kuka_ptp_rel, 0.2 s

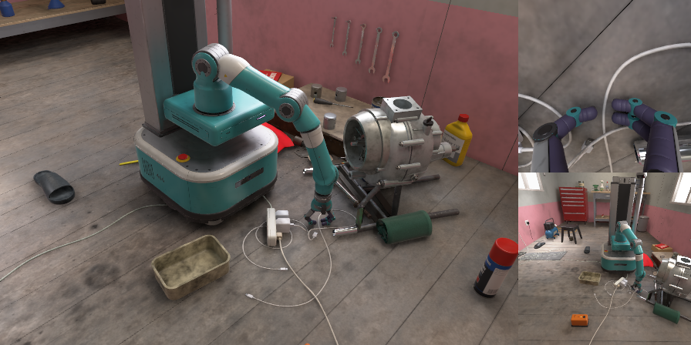R joints -20 101 55 -7 28 -37, 455 141 -1, -1 0 -100, 65 76 0, 16, tips 0 -16 108, 10 15 109, -10 15 109. Torso joints 28. Camera 1058 -796 1021, -57 58 -59, 71 70 1

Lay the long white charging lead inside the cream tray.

PTP_REL {A1 -0.02, A2 -0.19, A3 0.30, A4 0.04, A5 -0.13, A6 0.05}
GRIP(16.4)
